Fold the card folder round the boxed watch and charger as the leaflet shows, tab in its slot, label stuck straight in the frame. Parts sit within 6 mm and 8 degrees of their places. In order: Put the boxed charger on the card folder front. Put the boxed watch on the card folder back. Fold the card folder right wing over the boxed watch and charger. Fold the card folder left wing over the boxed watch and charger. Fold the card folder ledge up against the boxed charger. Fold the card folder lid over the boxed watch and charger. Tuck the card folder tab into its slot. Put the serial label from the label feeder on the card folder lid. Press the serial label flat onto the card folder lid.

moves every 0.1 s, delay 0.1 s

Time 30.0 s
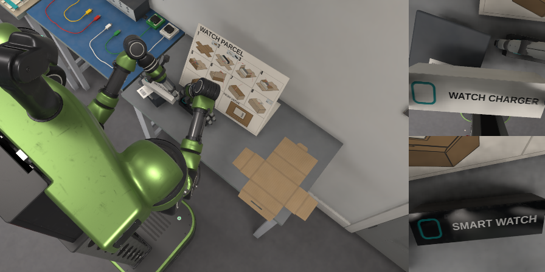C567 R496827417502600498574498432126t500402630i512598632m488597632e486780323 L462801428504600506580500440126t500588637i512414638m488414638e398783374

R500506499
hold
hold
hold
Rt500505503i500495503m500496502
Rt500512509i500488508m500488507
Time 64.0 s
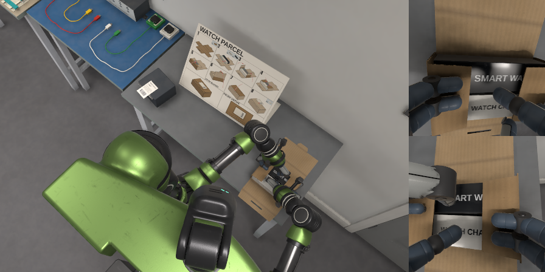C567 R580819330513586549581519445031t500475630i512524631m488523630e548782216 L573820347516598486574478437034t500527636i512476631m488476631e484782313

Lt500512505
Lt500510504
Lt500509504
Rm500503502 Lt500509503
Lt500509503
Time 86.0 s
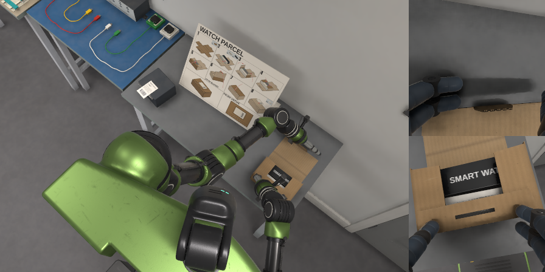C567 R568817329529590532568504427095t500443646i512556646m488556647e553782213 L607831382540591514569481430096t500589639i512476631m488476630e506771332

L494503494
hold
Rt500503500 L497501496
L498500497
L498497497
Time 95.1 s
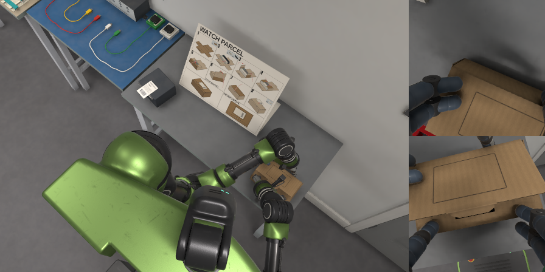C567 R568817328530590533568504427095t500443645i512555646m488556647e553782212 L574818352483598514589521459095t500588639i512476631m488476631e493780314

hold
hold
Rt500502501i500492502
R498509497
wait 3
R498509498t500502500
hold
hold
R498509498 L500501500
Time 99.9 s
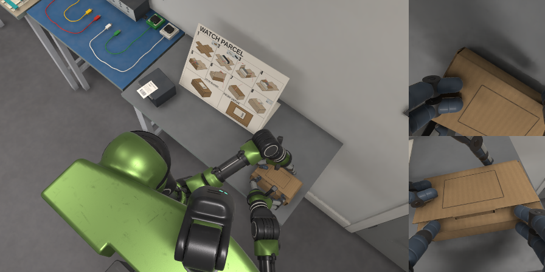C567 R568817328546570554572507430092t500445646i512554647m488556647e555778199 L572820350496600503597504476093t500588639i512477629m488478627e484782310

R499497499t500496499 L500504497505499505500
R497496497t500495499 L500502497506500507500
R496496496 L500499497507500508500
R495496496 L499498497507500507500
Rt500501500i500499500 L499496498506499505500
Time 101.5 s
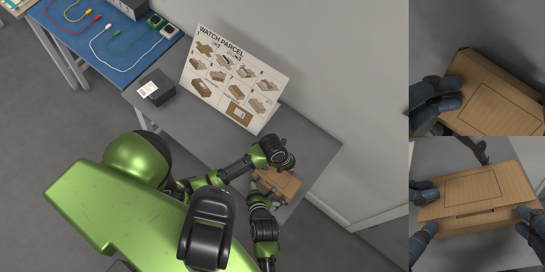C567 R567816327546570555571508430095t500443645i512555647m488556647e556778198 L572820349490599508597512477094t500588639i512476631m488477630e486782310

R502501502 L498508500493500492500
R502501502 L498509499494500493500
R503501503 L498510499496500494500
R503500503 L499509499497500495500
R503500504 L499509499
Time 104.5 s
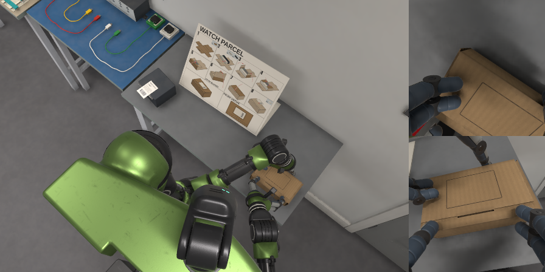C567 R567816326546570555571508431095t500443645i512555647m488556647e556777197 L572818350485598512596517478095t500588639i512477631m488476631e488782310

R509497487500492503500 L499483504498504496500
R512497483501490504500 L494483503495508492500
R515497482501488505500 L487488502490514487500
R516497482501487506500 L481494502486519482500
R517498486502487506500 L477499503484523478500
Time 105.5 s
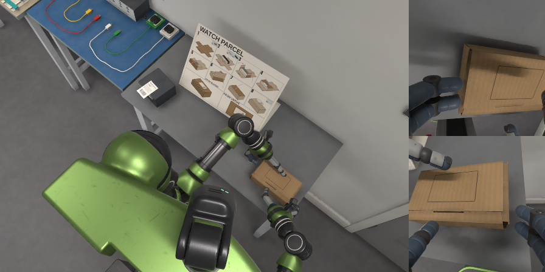C567 R578817319519571568585522453095t500443645i512555647m488556647e535776200 L562816352526594480575467442095t500588639i512477631m488475631e478783310

R513508507504495504500 L494522501495505493500
R509506506503497503500 L496519500497502496500
R505504504 L498513499
R500502503 L500507498
R497501504500499500500 L502503497
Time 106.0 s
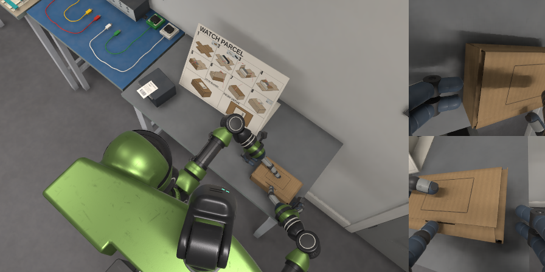C567 R582819321513569571586527457095t500443645i512555647m488556647e536778206 L561823352531591474570460441095t500588639i512477631m488475631e477783310

R495501505 L504501496
R495501506 L505500495
R494500506 L505500495
R494500506 L505499495
R494500506 L504499495
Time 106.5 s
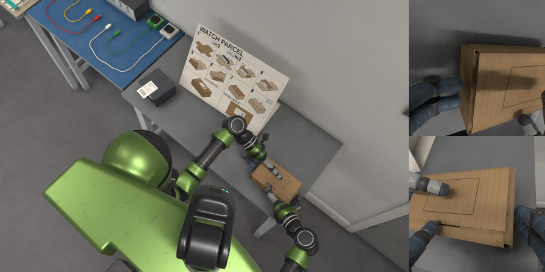C567 R580820324513569571587527458095t500443645i512555647m488556647e538779206 L563823350531592474570460441095t500588639i512477631m488475631e477783310

hold
hold
R501498497 L497500501
R503496494m500499500 L495499503
R504496492 L493499504
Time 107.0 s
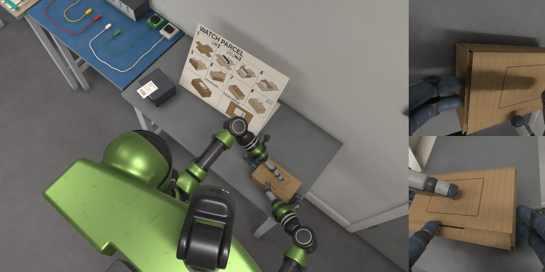C567 R579820324513569571587527458095t500443645i512556647m488556647e538779206 L563823350531591474570460441095t500588639i512476631m488475631e477783309

R504496492 L494499504
R503497494
hold
R501499498
L499499500
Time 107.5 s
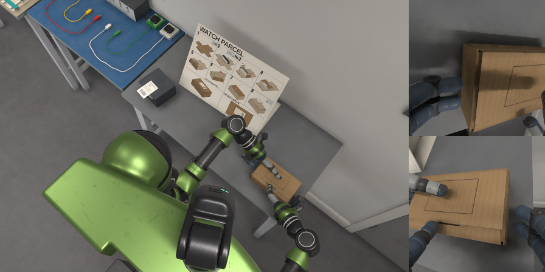C567 R581819322513569571587527458095t500443645i512555647m488556647e537779206 L561823351531591474570460441095t500588639i512476631m488475631e477783310

hold
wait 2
R497496497499502499500t500505500i500496500m500496500 L498490500502500503500
R495492495498503498500t500513500i500488500m500488500 L494479501505500506500
R493485490496504494500t500513500i500488500m500488500 L484467504511499509500
R492480485494504491500t500512500i500488500m500488500 L471460507516499511500
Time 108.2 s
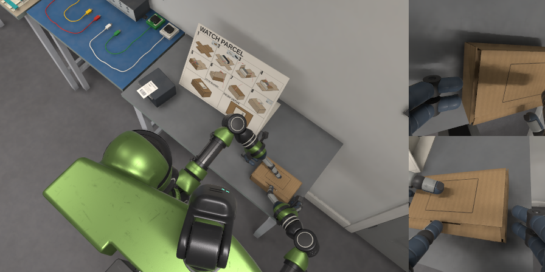C567 R580817321516570569586524455075t500454645i512546647m488546647e536778204 L560818352526594478572466439095t500588639i512476631m488475631e477783309

R494477481491500485500t500512500i500488500m500488500 L458459510519498512500
R497478478489496481500t500512500i500488500m500488500 L448461512521498513500
R503481476487489476500t500512500i500488500m500488500 L443464513522498513500
R508485474484485473500t500512500i500488500m500488500 L442466514522498512500
R512487473482481471500t500511500i500488500m500488500 L449471512519498511500
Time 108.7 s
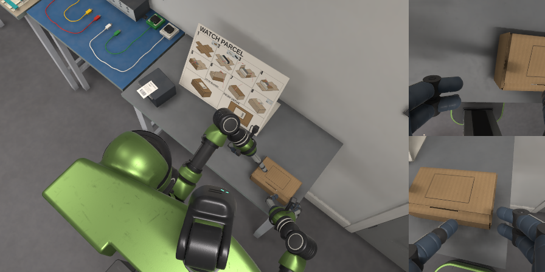C567 R580809313530574561592494461040t500471645i512529647m488529647e536775197 L541803357511599506576495436095t500588639i512477631m488475631e472783303

R513489472481480470500t500506499i500495499m500495499 L459477509515498509500
R514490472480481470500t500502500i500497500m500497500 L474485506510499506500
R514492471479481470500t500504499i500496499m500496499 L486492503
R514493471478482471500t500512497i500491498m500490498
R514494470477483471500t500502500i500499500m500498500
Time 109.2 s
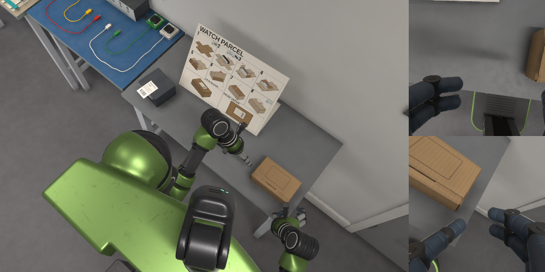C567 R585806301546573551587451493020t500482644i512519646m488519646e538775196 L530797360503598520577510437095t500588639i512477631m488475631e470783300

R515495470476485470500t500497501
R515497469476486470500t500494502
R514498469476488471500i500501501
R513499471477490474500
R511499476481493478500
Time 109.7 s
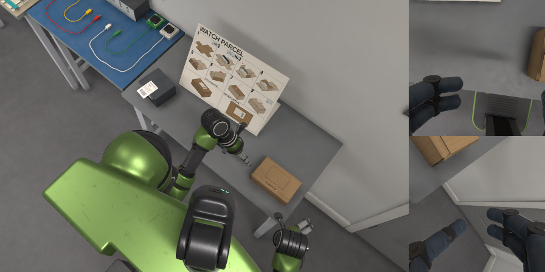C567 R591804289564566539560425527024t500479645i512521647m488520646e544774191 L530797360503598520577510437095t500588639i512477631m488475631e470783300

R508500482486495484500
R505500489491498490500
hold
hold
hold
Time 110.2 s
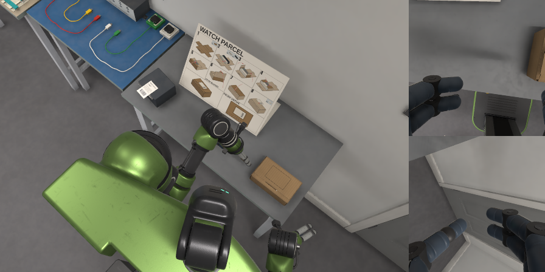C567 R594804285572560534547421540024t500479645i512520647m488520646e548774189 L530797360503598520577510437095t500588639i512477631m488475631e470783300

hold
hold
B500503500
B500508500
B500514500
B500519500
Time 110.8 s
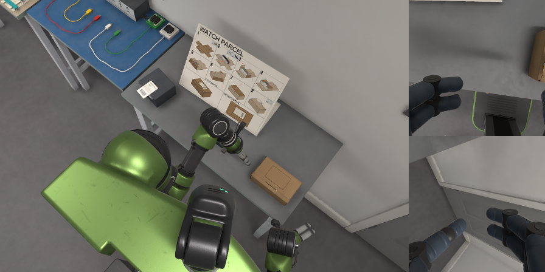C567 R592805286572561534548421539024t500479645i512520647m488520646e546774191 L528797362503598520577511437095t500588639i512477631m488475631e467783302

B500525500
B500531500
B500536500
B500540500
B500544499
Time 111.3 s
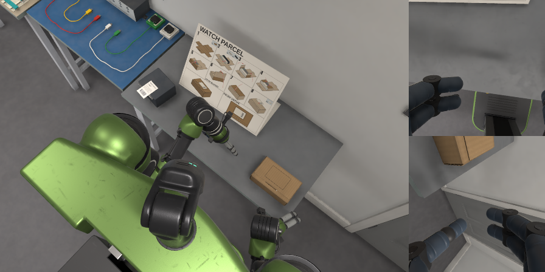C567 R579804298572561534547421540024t500479645i512520647m488520646e532774203 L515797373503598520577511437095t500588639i512477631m488475631e454783314

B500549499
B500554500
B499558500
B499561500
B500564500
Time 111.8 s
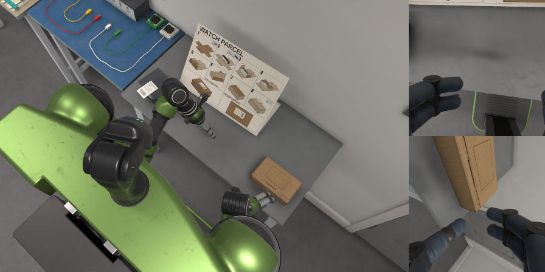C567 R556804317572561534548421540024t500479645i512520647m488520646e510774222 L492797393503598520577511437095t500588639i512477631m488475631e432783333

B500567499
B500569499
B500571500
B500573500
B500574499
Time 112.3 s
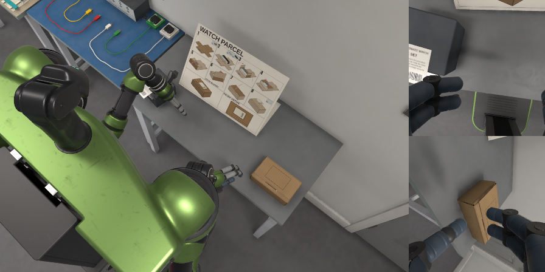C567 R528804341572561534548421539024t500479645i512520647m488520646e481774246 L464797417503598520577510437095t500588639i512477631m488475631e403783357

B500574499
B500575500
B499575500
B499574500
B500573499
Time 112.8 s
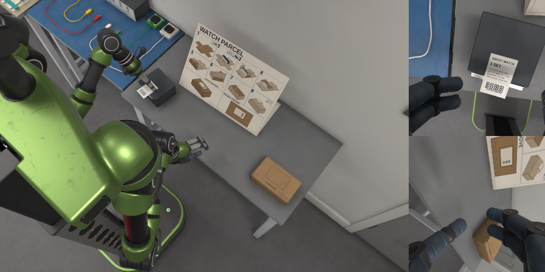C567 R497804367572560533548421539024t500479645i512520647m488520646e451774272 L433797444503598520577510437095t500588639i512477631m488475631e373783384

B500571499
B500569500
B500567500
B500565500
B500561500
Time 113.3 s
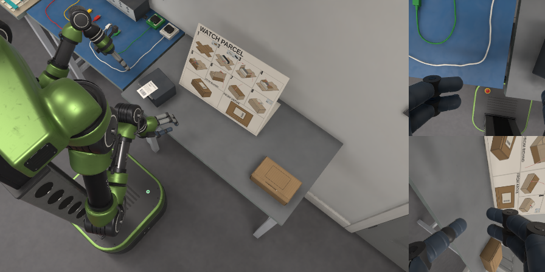C567 R469804392572560533548421539024t500479645i512520647m488520646e422774297 L405797468503598520577510437095t500588639i512477631m488475631e345783408

B500558500
B500554499
B500550499
B500545500
B499541500
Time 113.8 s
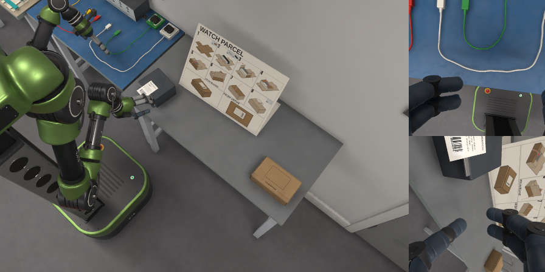C567 R447804410572560533548421539024t500479645i512520647m488520646e401774315 L384797487503598520577510436095t500588639i512477631m488475631e323783427

B499536500
B500531500
B500525500
B500520500
B500514500
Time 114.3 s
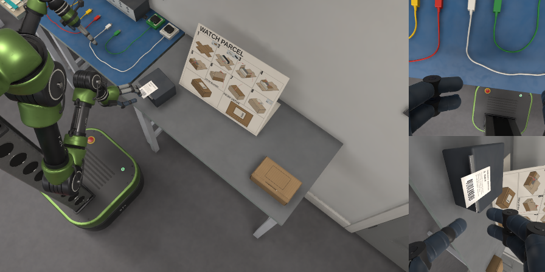C567 R435804421573560533548421539024t500479645i512520647m488520646e389774326 L372797497503598520577510436095t500588639i512477631m488475631e311783437

B500509500
hold
hold
hold
R500503500503500497500
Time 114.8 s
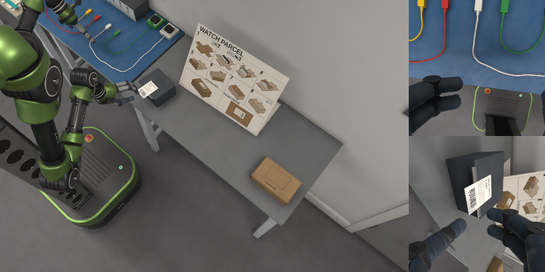C567 R434804422572560533548421539024t500479645i512520647m488520646e387774327 L370797498503598520577510436095t500588639i512477631m488475631e310783438

R499507501506500493500
R498513502511500486500
R498518503515500482500
R499520504517499480500
R501520505517499480500
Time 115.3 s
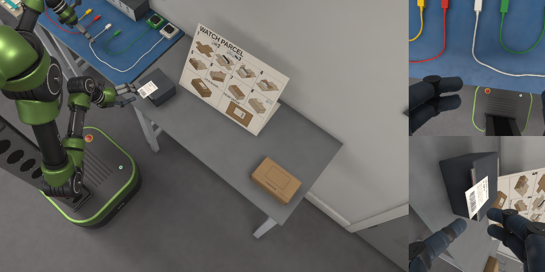C567 R434809423582542540533410527024t500479646i512520647m488520646e394770320 L370797498503598520577510436095t500588639i512477631m488475631e310783438

R502517505514498484500
R502512505510499488500
R501507503506499493500
hold
hold
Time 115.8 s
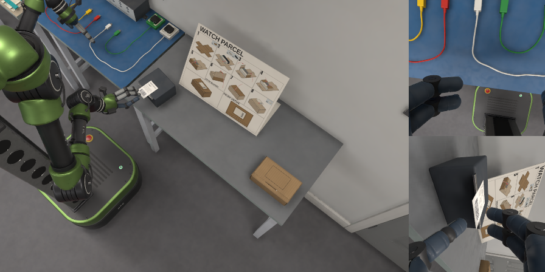C567 R435813425586523545518403515024t500479646i512520647m488520646e401769318 L370797498503598520577510436095t500588639i512477631m488475631e310783438

hold
hold
R501501501
R503501502501500499500
R506502505
R509502507
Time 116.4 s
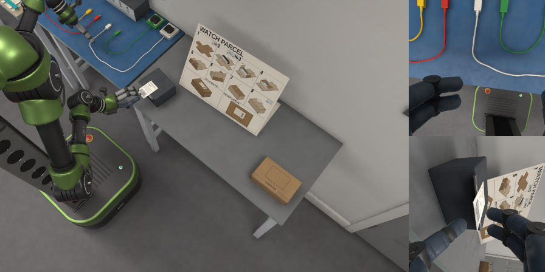C567 R436814426586522545517402514024t500479646i512520647m488520646e400769318 L370797498503598520577510436095t500588639i512477631m488475631e310783438

R509503507501500499500
R507502506
hold
hold
hold
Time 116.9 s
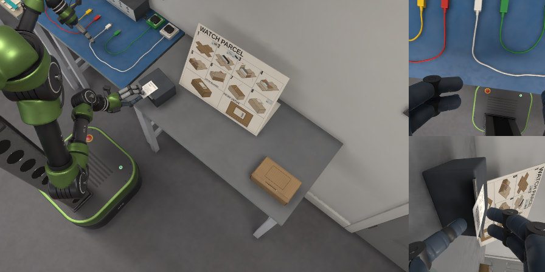C567 R439815428587521546516402513024t500479646i512520647m488520646e396770320 L370797498503598520577510436095t500588639i512477631m488475631e310783438

hold
Rt500510500i500491500m500491500
Rt500512500
Rt500512499i500490499m500491500
Ri500492498m500492499
hold
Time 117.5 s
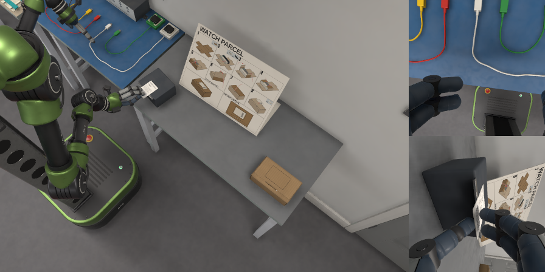C567 R439815428587521546516402513001t500492645i512510646m488510646e396770320 L370797498503598520577510436095t500588639i512477631m488475631e310783438

Rt500501500
Ri500496499m500497499
Ri500494499m500496499
Rt500502499i500492498m500495498
Rt500503499i500492498m500495498
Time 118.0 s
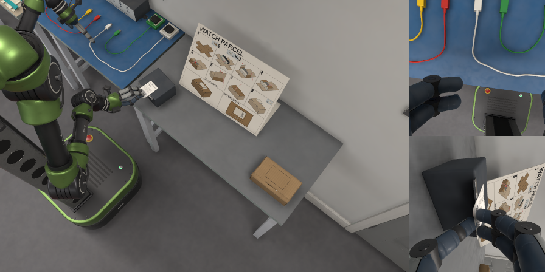C567 R439815428587521546516402513000t500491645i512506646m488506646e396770320 L370797498503598520577510436095t500588639i512477631m488475631e310783438

Rt500505498
Rt500506497i500493497m500497498
hold
hold
R499499500
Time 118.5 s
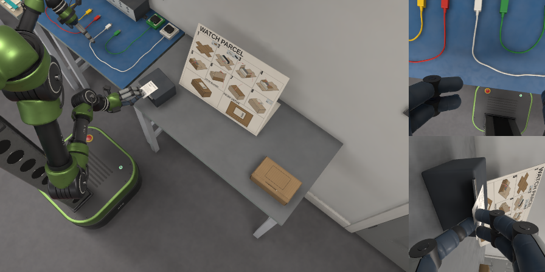C567 R439815428587520546516402513000t500491645i512506646m488505645e396770320 L370797498503598520577510436095t500588639i512477631m488475631e310783438

R500497500
R500494500
R500490500
R500485500
R500480501499500501500t500502500i500502499m500502501
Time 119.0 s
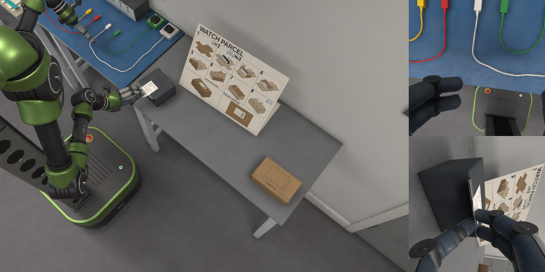C567 R439812428587521546516402513000t500492645i512504646m488505645e396770320 L370797498503598520577510436095t500588639i512477631m488475631e310783438

R499474503497498502500i500504499m500502502
R498471506494496503500t500502500i500505499m500502502
R495471514490490505500t500502500
R492473521486483507500i500500501m500499500
R489477529484476509500i500498501m500498499
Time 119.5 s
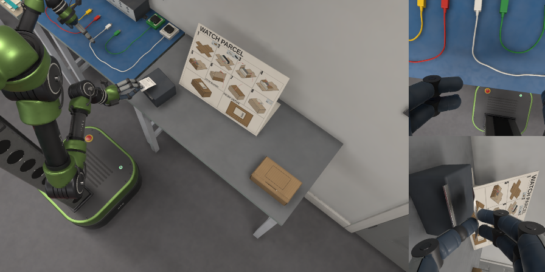C567 R438802432581530551520405524000t500494645i512509645m488508647e393771322 L370797498503598520577510436095t500588639i512477631m488475631e310783438

R486480534482470510500t500499500i500497501
R485483537483466511500t500498499i500497500m500497498
R484485538485463511500i500495499m500496497
R485488538489461511500t500499498i500494498m500496496
R485490538492459510500
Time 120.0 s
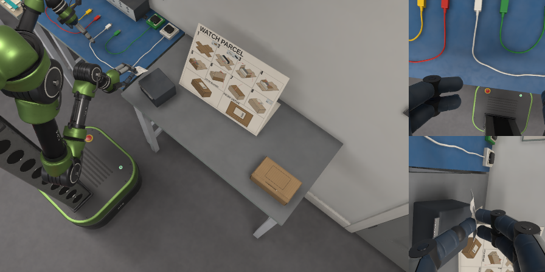C567 R432796446548552570515416552000t500491644i512505645m488505644e386778337 L370797498503598520577510436095t500588639i512477631m488475631e310783438

R486493538496459509500t500502499m500499499
R486496537499458508500t500505500i500499499m500500501
R487498536501458507500t500507501i500501500m500501503
R487500535504458506500t500509501i500503500
R487502535507458504500t500508500i500503500m500499502
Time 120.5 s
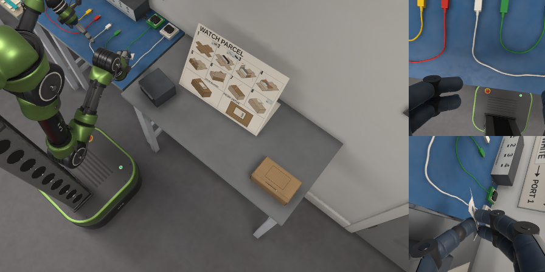C567 R425795462498557582493418557000t500493646i512507646m488508647e388782356 L370797498503598520577510436095t500588639i512477631m488475631e310783438

R488504534509459503500
R488505533511461502500
R489506530511464501500
R491505524510471500500
R493503518508479499500
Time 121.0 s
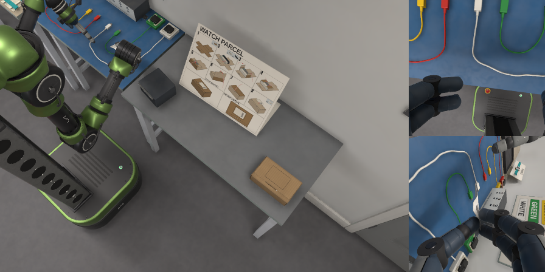C567 R420797474454546576471411536000t500496647i512510646m488509648e395783369 L370797498503598520577510436095t500588639i512477631m488475631e310783438

R496502510505487499500
hold
hold
hold
hold
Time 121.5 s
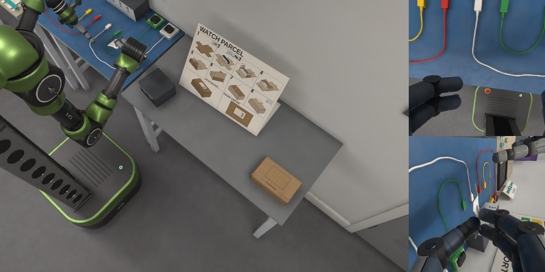C567 R418798477446543572466410528000t500496647i512511646m488509648e397783373 L370797498503598520577510436095t500588639i512477631m488475631e310783438

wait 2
B500496500
B500489500
B500483500
B500478500
B500472500
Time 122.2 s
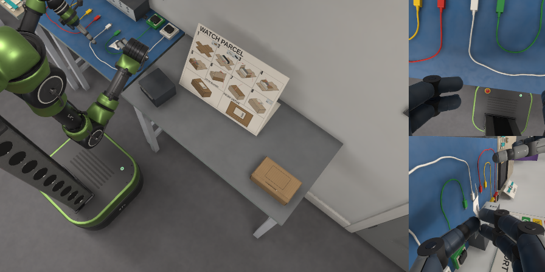C567 R422798474446543572466410529000t500496647i512511646m488509648e402783368 L374797495503598520577510436095t500588639i512477631m488475631e315783434

B501467501
B501463501
B500458500
B500453500
B501448500
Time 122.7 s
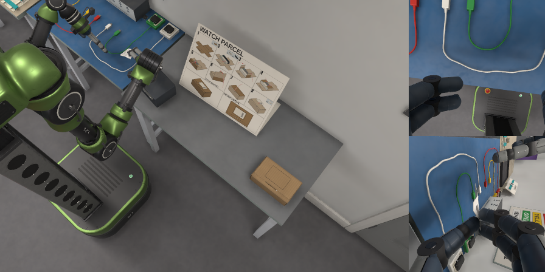C567 R437798461446543572466410529000t500496647i512511646m488509648e418783355 L389797482503598520577510437095t500588639i512477631m488475631e331783420

B501444501
B501441501
B501438501
B500435500
B500432500
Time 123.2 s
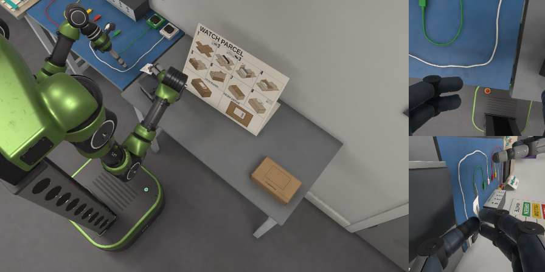C567 R461798441446543572466410528000t500496647i512511646m488509648e443783334 L413797462503598520577510437095t500588639i512477631m488475631e355783399

B501430500
B501428501
B501427501
B501426501
B501425501
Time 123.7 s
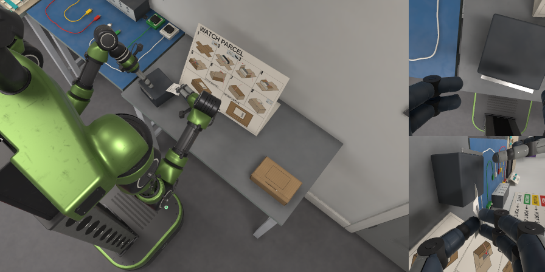C567 R490798416446543572466410528000t500496647i512511646m488509648e473783309 L442797437503598520577510437095t500588639i512477631m488475631e385783374

B500425501
B500426500
R499499499 B501427500
B501428501
B501429501
